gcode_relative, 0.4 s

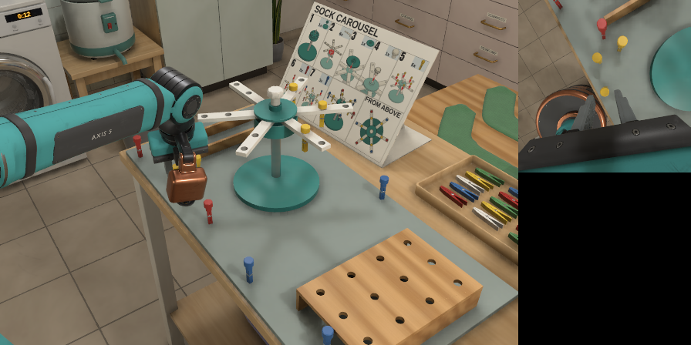R 370 311 109, -1 25 -97, 100 5 0, 35. Camera 297 -625 807, 20 77 -61, 96 -27 -3

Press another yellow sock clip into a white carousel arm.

G91 G1 X-0.2 Y5.2 Z-20.1
